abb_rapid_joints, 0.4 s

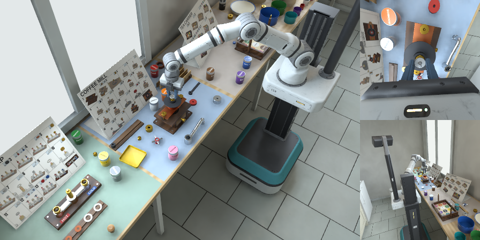R joints 39 50 66 0 64 125, 588 -429 189, 0 0 -100, -27 96 0, 27. Torso joints 595. Base. Camera 1478 266 1410, -50 -37 -78, -59 81 0
MoveAbsJ [39.2,50.2,66.1,0.2,63.7,125.3], vmax, fine, tool0;
g_MoveTo 27.2;
Set_torso [595.0];
Set_base [0.0,0.0,0.0];

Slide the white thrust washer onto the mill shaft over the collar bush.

MoveAbsJ [39.2,51.3,66.7,0.3,61.9,125.2], vmax, fine, tool0;
g_MoveTo 23.7;
Set_base [0.1,0.0,0.0];
